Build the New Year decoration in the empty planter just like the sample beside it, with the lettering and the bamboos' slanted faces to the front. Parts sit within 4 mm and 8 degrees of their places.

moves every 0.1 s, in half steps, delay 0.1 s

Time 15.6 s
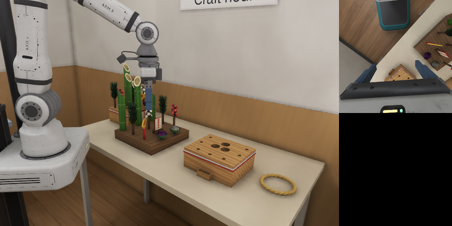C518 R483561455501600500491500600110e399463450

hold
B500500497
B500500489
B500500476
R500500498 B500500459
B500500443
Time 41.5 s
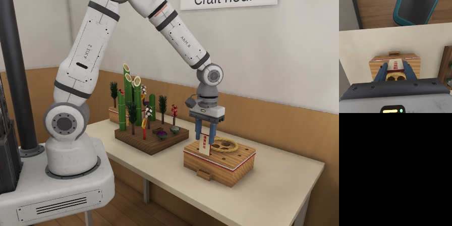C518 R533594445499600500426500567043e469472432

R499552502
R500536500
R500522500
hold
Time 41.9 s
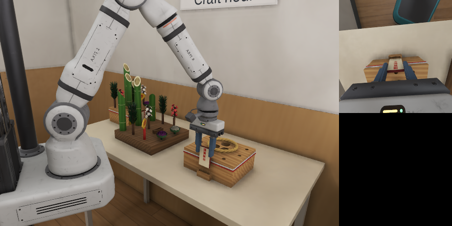C518 R533604445500600500426500567043e474475433

hold
R500500500
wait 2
R500510500
R502520501
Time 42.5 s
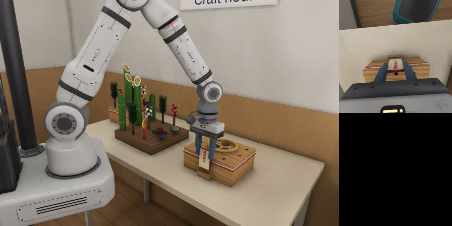C518 R533605445500600500426500567043e475476433

R502522501
R502518501
R498518499501500498500
R500520500
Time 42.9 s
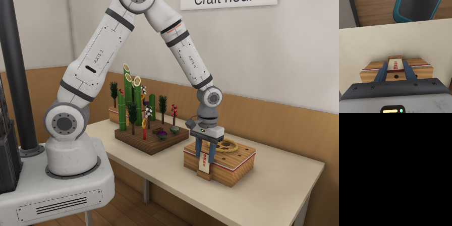C518 R533610446500600500426500567043e478478434

R500522500
R500520500
R500514500
hold
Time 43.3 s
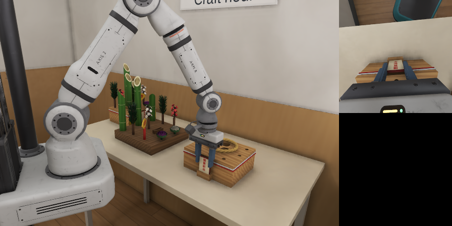C518 R533613446500600500426500567043e480479434

hold
hold
R500500500500500500513
hold
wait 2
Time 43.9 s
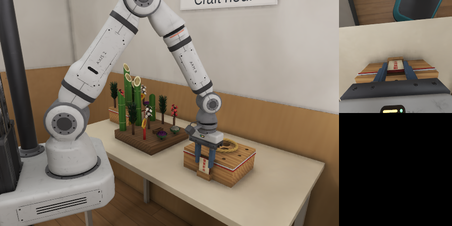C518 R533614446500600500426500567053e481479434

hold
hold
hold
hold
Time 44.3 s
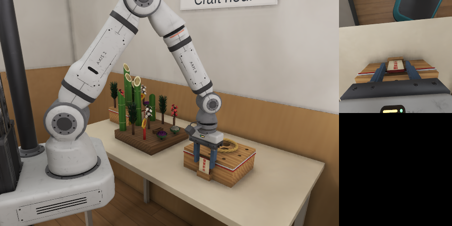C518 R533614446500600500426500567056e481480434

hold
hold
R500478500
R499454502
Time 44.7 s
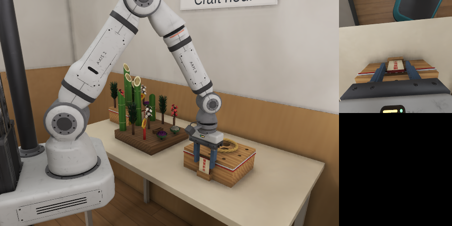C518 R533612446500600500426500567056e480479434

R495424508
R487414520500502500503
R469424546500504500500
R449448574499506502500
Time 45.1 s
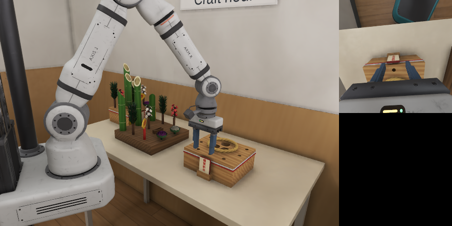C518 R530597450501600500427500568059e467472434

R437478593499508502500
R437496597500508500500
R435506596500508500500
R434508598502508501500
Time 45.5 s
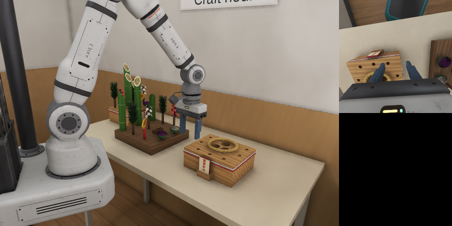C518 R518594469501600499430501572059e459470440

R433510600502508501500
R434510598502508501500
R436510599500508500500
R436512599500508500500
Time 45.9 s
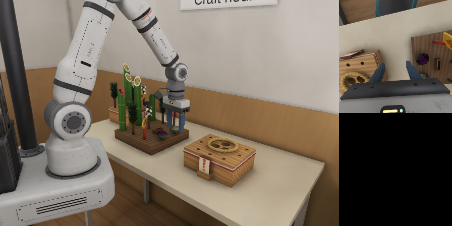C518 R504596489500600500435501576059e455470448

R438518596502508501500
R443524584502506501500
R463534555502504501500
R483540527
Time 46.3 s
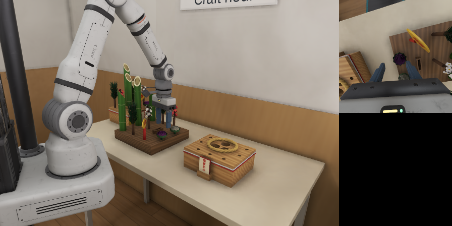C518 R493600506500600500438501578059e454473458

R496530507
R499512502
R500500500500500500500
hold
